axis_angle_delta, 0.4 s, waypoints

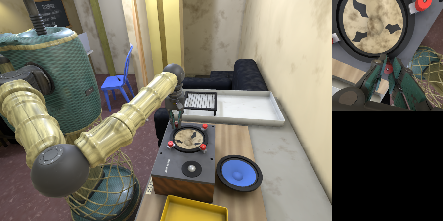R 651 -22 1032, 0 0 -100, -97 -25 0, 16. Base. Camera 854 -664 1551, -30 78 -56, 95 31 -8

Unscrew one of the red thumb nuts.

position: 0.0 0.0 0.1; rotation: 0.00 0.00 1.00 22.0; gripper: 0.0
